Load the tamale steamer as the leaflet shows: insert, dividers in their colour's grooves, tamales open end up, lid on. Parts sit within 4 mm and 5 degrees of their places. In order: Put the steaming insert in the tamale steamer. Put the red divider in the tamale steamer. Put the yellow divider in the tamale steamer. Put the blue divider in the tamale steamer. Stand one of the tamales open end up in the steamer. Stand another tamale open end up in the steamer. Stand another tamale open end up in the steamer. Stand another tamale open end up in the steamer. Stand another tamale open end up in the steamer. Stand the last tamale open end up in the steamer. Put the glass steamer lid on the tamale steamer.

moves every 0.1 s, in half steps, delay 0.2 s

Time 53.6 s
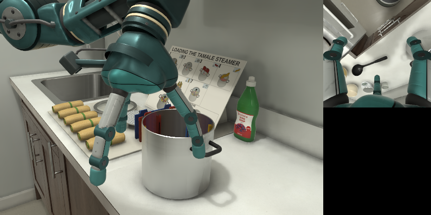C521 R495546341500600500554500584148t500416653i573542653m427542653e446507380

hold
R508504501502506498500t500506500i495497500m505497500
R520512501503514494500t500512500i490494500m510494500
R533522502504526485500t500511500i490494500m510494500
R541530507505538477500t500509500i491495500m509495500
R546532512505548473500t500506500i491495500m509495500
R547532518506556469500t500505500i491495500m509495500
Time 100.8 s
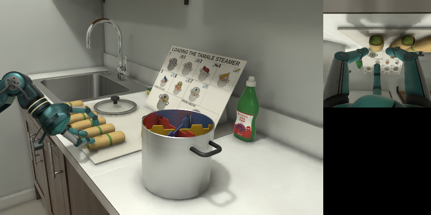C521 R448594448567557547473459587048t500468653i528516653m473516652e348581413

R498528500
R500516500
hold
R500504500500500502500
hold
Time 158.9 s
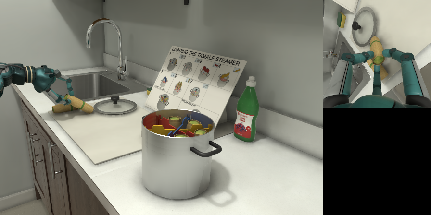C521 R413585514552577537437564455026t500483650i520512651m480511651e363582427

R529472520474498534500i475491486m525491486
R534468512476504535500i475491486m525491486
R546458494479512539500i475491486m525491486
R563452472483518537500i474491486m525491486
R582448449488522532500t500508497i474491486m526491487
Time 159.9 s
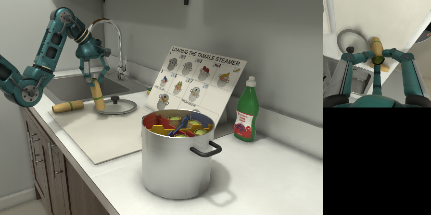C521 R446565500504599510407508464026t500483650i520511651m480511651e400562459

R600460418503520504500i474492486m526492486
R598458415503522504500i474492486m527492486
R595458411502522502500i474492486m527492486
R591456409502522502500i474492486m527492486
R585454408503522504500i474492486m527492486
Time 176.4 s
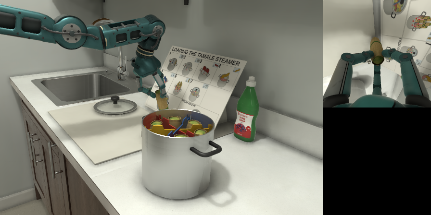C521 R501574496537592516593465487026t500482650i519511652m480512651e437518455

R516460441509562523500i471493484m528492485
R518458437509560523500i471493484m528492485
R517456433509560521500i471493484m528493485
R517456429509558519500i471493484m528493485
R516454425509556519500i471493484m528493485
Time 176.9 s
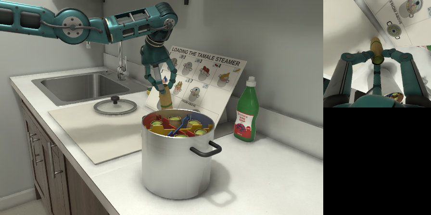C521 R505564480523597507574487434026t500482650i519511651m480512651e442513445

R516452423510554517500i471493484m528493485
R514450422510554515500i471493484m528493485
R511450418508554513500t500504498i471493484m529493485
R509444418506552511500i471493484m529493485
R507442416504552512500i471493484m529493485
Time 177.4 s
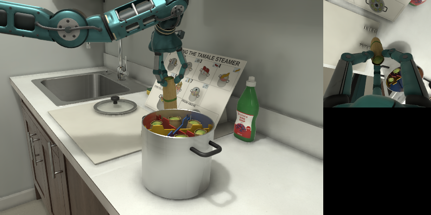C521 R509551459511599507533503406026t500482650i519511651m480512651e445514430

R505440417502552512500i471493484m529493485
R503442417498550512500i471493484m529493485
R499444417495550511500i471493484m529493484
R497450416493552511500i471493484m529493484
R495460414491554511500i471494485m529493485
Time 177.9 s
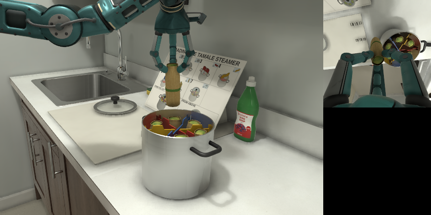C521 R510536437503600504485504401026t500482650i519511651m480512651e447510418

R493470414487556512500i471494484m528494485
R489482419485558510500i471493484m528494485
R488494427483558510500i471493484m529494485
R486512439483556510500t500504499i471494485m529494485
R488524455483550510500i471494485m528494485
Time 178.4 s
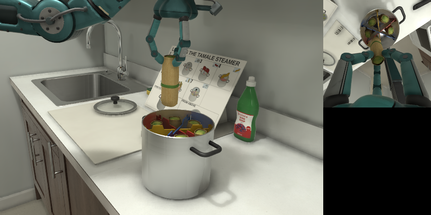C521 R507529414492600494437490423026t500482650i519511651m480512651e447508410

R491534475489532508500i471494485m528494485
R495534491494514503500i471493484m529493484
R498520498496504501500i471493484m529493485
R500506500i471494484m529494485
Rt500504498i471494484m528494485
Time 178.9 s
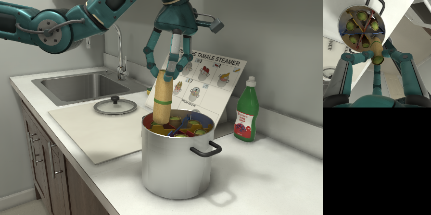C521 R505536407484598489420481443026t500482650i519511651m480512651e446514410

R498498500500500500500i471494484m528494485
Ri471494484m529494485
Ri471494485m529494485
R500502500i471494485m529494485
R496518497i471494485m528494485
R491538493i471494485m528494485
R491562493502500500500i471494485m529494485
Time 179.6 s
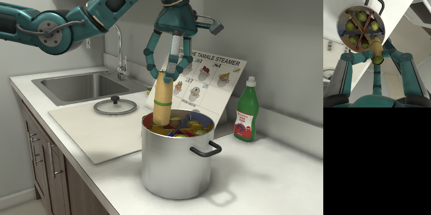C521 R505537407485598489420481443026t500482650i519511651m480512651e445515410

R493580495504500497500i471494485m529493485
R496592497503500496500i471494485m529494485
R496592497503500494500i471494485m528494485
R496578499i471494485m528494485
R498562500i471494485m529494485
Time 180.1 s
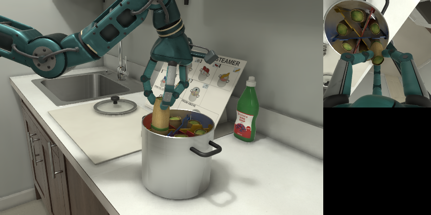C521 R503557406487599491420484442026t500482650i519511651m480512651e439532408

R500546500i471494485m529493485
R500534500i471494485m529494485
R500518500i471494485m528494485
Ri471494485m528494485
Ri471494485m529494485
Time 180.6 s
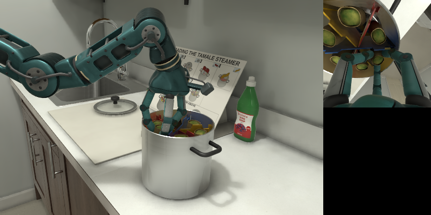C521 R503571406488599491420485442026t500482650i519511651m480512651e436538409

R498498500i471494485m529494485
R498500500t500503499i480492490m520492490
R500502500t500501500i492498497m508498497
Rt500499500i501500500m499500500
R500496500t500499500
R498492500t500498500i501501500m499501500
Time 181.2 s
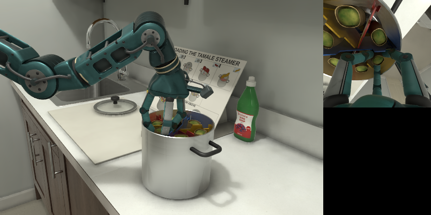C521 R503571406488599491420485442027t500481650i519511652m479512652e436538409

R498482500t500498500i502501500m499501500
R498472500t500493500i505503500m495503500
R500456500t500489501i508505500m493504500
R497442506t500490501
R487442542502492500500t500493502m496502501
